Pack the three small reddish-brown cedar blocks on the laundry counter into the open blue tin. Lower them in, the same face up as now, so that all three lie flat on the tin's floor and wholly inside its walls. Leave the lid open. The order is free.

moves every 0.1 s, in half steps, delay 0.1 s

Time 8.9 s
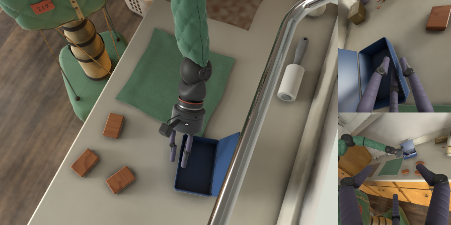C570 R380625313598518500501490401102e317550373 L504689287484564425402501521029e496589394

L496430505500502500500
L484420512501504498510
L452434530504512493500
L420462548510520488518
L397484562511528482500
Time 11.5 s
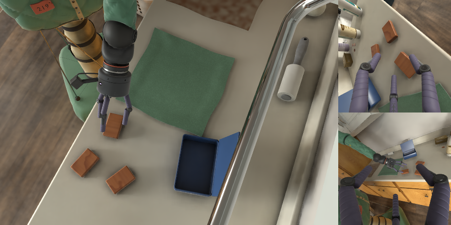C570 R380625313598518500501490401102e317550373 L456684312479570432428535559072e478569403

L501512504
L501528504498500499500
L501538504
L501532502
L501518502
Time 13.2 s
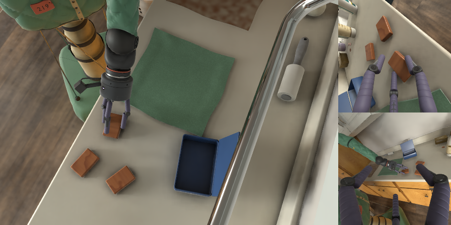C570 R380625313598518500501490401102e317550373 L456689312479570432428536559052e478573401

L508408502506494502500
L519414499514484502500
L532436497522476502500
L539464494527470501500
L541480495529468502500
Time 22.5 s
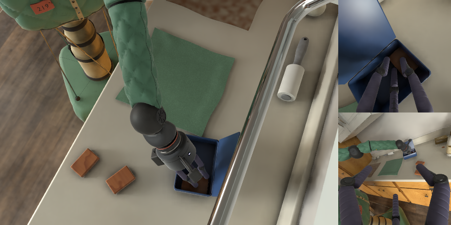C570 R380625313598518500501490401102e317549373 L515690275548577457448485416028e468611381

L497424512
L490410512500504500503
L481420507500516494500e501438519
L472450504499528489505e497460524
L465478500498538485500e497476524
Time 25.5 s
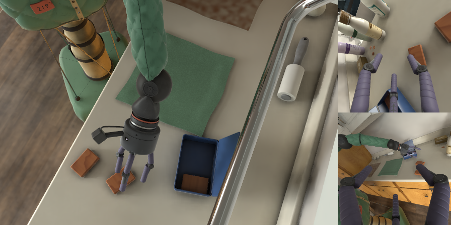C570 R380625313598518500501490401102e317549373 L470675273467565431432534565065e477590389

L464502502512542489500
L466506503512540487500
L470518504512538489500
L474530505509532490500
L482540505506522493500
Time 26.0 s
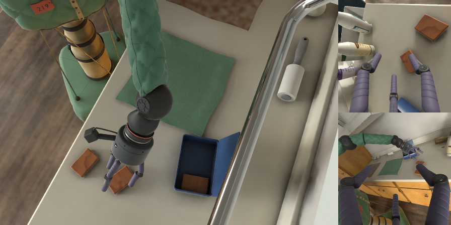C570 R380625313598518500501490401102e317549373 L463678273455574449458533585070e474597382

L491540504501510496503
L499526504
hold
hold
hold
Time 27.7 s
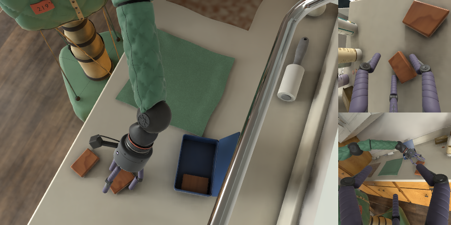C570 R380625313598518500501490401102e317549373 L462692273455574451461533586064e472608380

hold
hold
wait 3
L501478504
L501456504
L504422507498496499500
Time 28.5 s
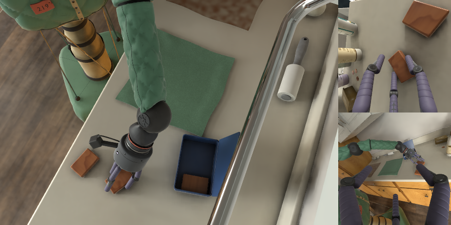C570 R380625313598518500501490401102e317549373 L462690273455574451461533586054e473605380

L506404514500492500500
L515406529500478500500
L523430544500466500500
L528456554500458500500
L530472556500456500500
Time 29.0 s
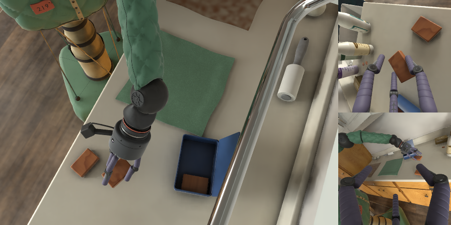C570 R380625313598518500502490401102e317549373 L465673278463574444448534579054e476582389

L530480556500456500500
L530484554500456500500
L532484555500454500500
L532484555500454500500
L532484555499454502500
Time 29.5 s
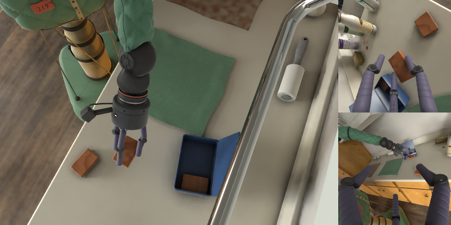C570 R380625313598518500502490401102e317549373 L472669290485574434424534555054e476568400

L533486551499454502500
L536488543500454500500
L537492539500454500500
L538496534500456500500
L540498526500456500500
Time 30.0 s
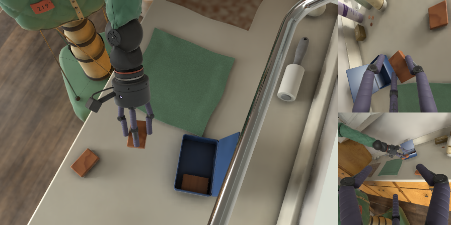C570 R380625313598518500501490401102e317549373 L479666299508574433409533525054e477559402

L545498519500454500500
L545500511500454500500
L546504505500454500500
L547504497500454500500
L550506491500454500500
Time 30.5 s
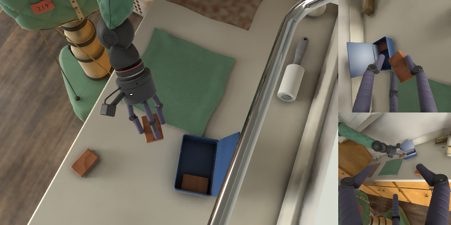C570 R380625313598518500501490401102e317549373 L489667302531574440406532491054e475559399

L552508484500454500500
L554512478500454500500
L555512474498454499500
L556512472498454499500
L553512474498454499500
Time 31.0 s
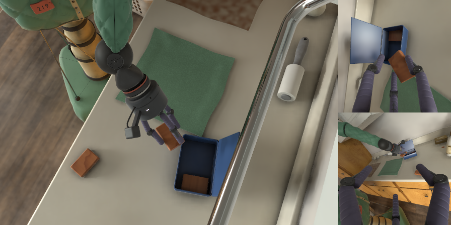C570 R380625313598518500501490401102e317549373 L501670297550574455415532458054e473569390

L553512474500454500500
L553512474498456499500
L553510474499458498500
L548510476499460498500
L538508482498468499500
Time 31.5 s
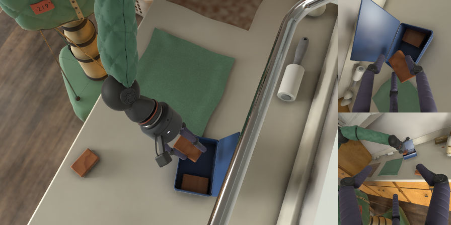C570 R380625313598518499501490401102e317549373 L513674290563574475435532431054e470586380

L526504489498478499500
L516500496498488499500
hold
hold
hold
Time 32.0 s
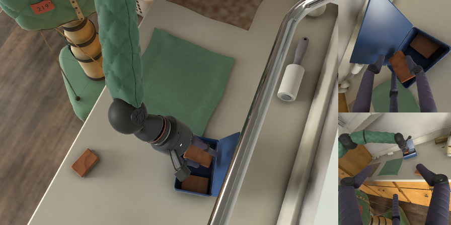C570 R380625313598518500501490401102e317549373 L518675287566573483445532423054e468593377

hold
L501510502498500499500
L504524501496500501500
L504542501
L503550503
L501550502
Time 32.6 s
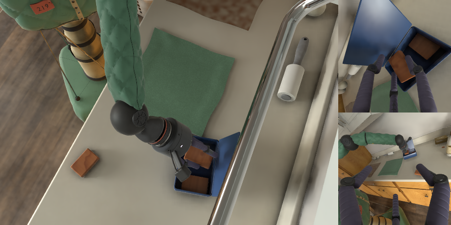C570 R380625313598518500501490401102e317549373 L518680287566573482445530422054e468598377

L499542504
L499532502
L501526504
L501516504
hold
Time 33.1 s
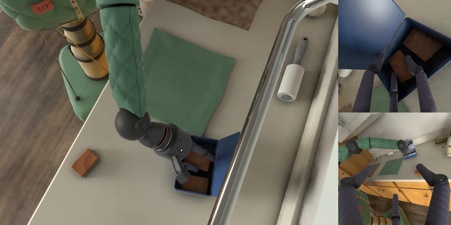C570 R380625313598518500501490401102e317549373 L518690287565573482445530422054e468605376

hold
hold
L501496504500500500510
L501496504500500500505
hold
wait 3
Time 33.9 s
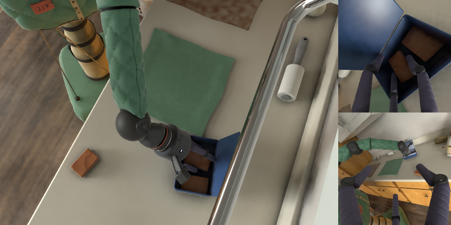C570 R380625313598518500501490401102e317549373 L518690287566573482445530422061e468605376

hold
hold
L501488502
L501472502498502499500
L500466500502510499500
L501472498509520498500
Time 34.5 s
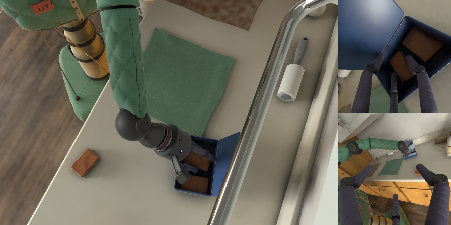C570 R380625313598518500501490401102e317549373 L518688287566573481444530423059e468602376

L499486496516530496469
L500490492520536495500
L501490490520540495500
L501488490520540495500
L502490492520540495500
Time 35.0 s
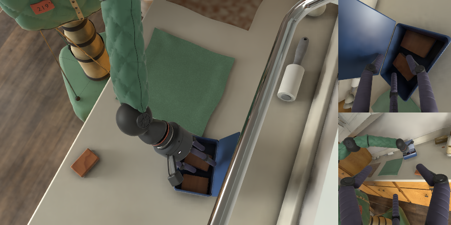C570 R380625313598518500501490401102e317549373 L518685284562574475428541444053e470598377

L500494492522540496500
L501496490522540496500
L500498492522540496500
L500500492520540495500
L500502492520540495500
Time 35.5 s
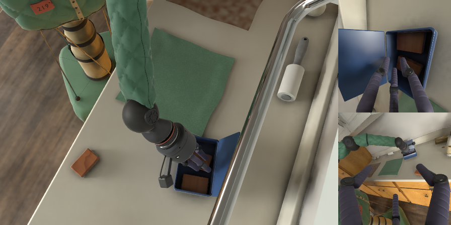C570 R380625313598518500501490401102e317549373 L518684281556577469417551476028e472597378

L498504491520538495500
L500504492520538495500
L500502494516532496500
L501500496511524497500
L500500500508516500500
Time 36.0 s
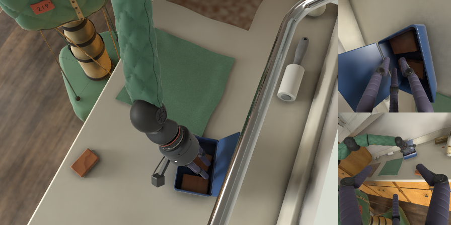C570 R380625313598518500501490401102e317549373 L518686279550580465417555508028e473599378

hold
hold
hold
hold
L503504505499500498500
L505512505
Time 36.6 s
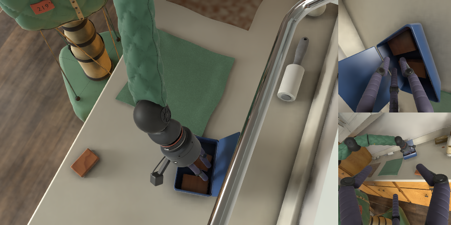C570 R380625313598518500501490401102e317549373 L518686278548581465418555514028e473599378

L505518505
L502518507
L501510517
L504504528
L509496536502500501500
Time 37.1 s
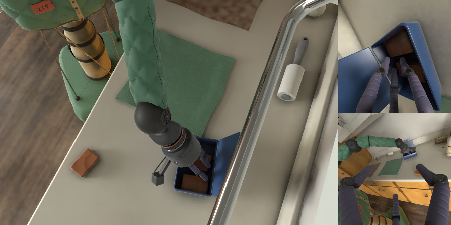C570 R380625313598518500501490401102e317549373 L519690280549580465418556514028e475600379

L508498538
L509496536
L505498533
L504496522
hold
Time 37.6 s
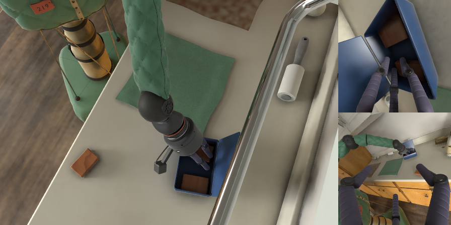C570 R380625313598518500501490401102e317549373 L520690287548580465418556514028e478594382

hold
hold
L498480501502498501500
L494460498
L488428497501500502500
L482412499499504502504
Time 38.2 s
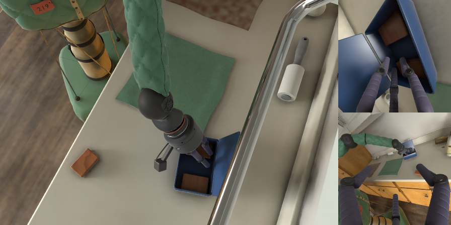C570 R380625313598518500501490401102e317549373 L520686287548581466418555514028e477590382

L459420497493514504500
L435446496486526504508
L418474496484536506500
L412488496482538505505
L410494495481540507500
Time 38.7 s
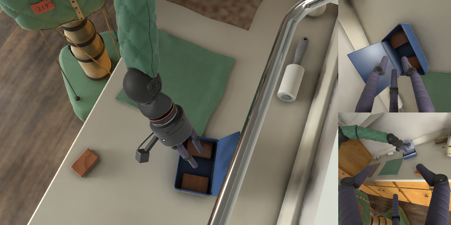C570 R380625313598518500502490401102e317549373 L507673285539579453420554524038e477575387

L408496495481540507505
L407496497483540510500
L405498496485540510505e497490510
L405498498488542511500e496498507
L403500497490542512504
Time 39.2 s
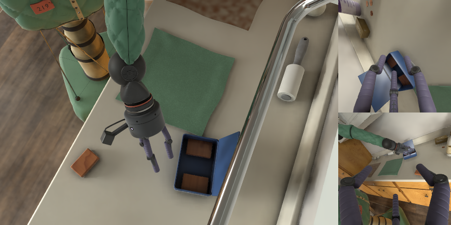C570 R380625313598518500502490401102e317549373 L486672283517573434426554540051e475571391

L402500499494542513500
L402500501496542513505
L402500499501544513500
L403502497503542513504
L403504497506542514500
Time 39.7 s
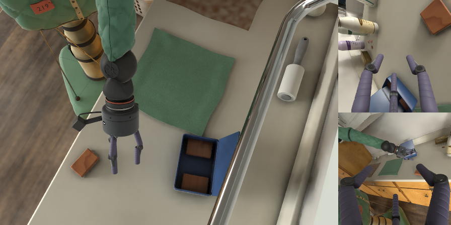C570 R380625313598518500502490401102e317549373 L464673282488571431439549562062e471574392

L405504498508542515505
L406502500508542515500
L408504501508540515503
L416516501509536513500
L429530501507532510500
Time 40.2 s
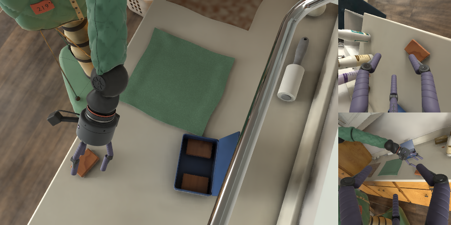C570 R380625313598518500501490401102e317549373 L442675282460573444457538582072e468579385

L454540501504522507500
L479540502
L495526503
L501510504
hold
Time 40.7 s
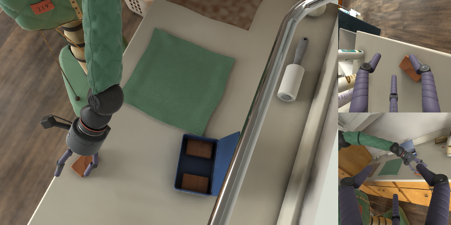C570 R380625313598518500501490401102e317549373 L434683282450573452466534588072e466587382

hold
hold
L501514502
L503528503
L501538502499498502500
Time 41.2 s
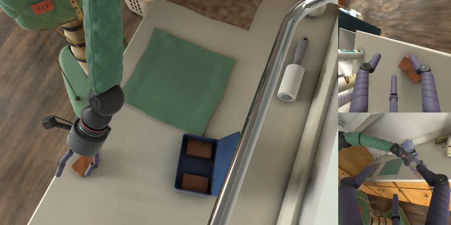C570 R380625313598518500501490401102e317549373 L434686281450572452466534587072e466589381

L501532502
L501520502
L501506502498500499466
L501500504
hold
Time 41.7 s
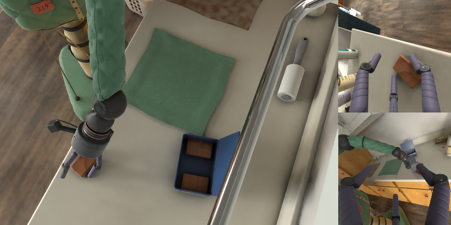C570 R380625313598518500501490401102e317549373 L434691281450572451465535587072e466593381

hold
L501498502
hold
hold
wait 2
L501478502
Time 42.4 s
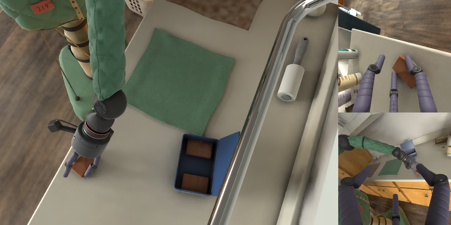C570 R380625313598518500501490401102e317549373 L434691281450572451465535587052e466593381

L501456502
L506422502500496500500
L513404504500492500500
L532408503498480499500
L549426502496468499500
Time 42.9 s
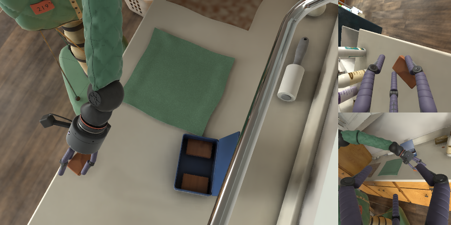C570 R380625313598518500502490401102e317549373 L437676281454572448460535585052e467580384

L560452500496458499500
L565468500496456499500
L565478500496456499500
L564480501496456499500
L566480502494454498500
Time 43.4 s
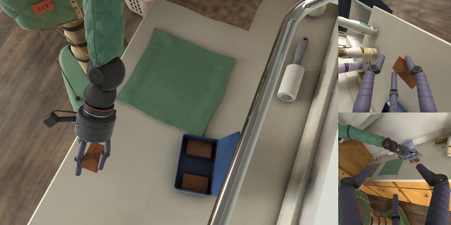C570 R380625313598518500502490401102e317549373 L450669280474570434435538566052e469572391

L566480502495454496500
L566480502497454497500
L565482504497454497500
L565486504496454499500
L565488504494456498500
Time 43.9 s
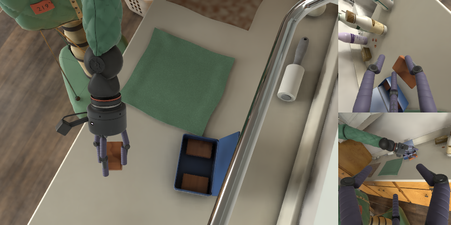C570 R380625313598518500501490401102e317549373 L465665280500568427417541537052e468570395

L565490504494456498500
L565490504494454498500
L565494504497454497500
L565498504497454497500
L565500504497456497500
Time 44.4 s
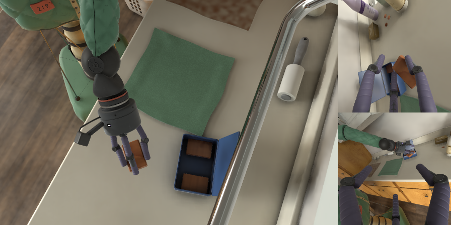C570 R380625313598518500501490401102e317549373 L480664280527565429410543505052e467571394

L565504506494454498500
L567506506494454498500
L565510506496454499500
L565510504496456499500
L565512506497456497500
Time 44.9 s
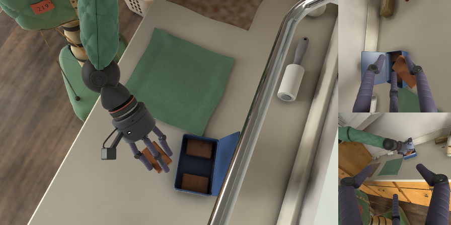C570 R380625313598518500501490401102e317549373 L495666281551563441414543472052e466577389

L565512506495454496500
L564514508495454496500
L563514505494454498500
L563512505494456498500
L561512505496458499500
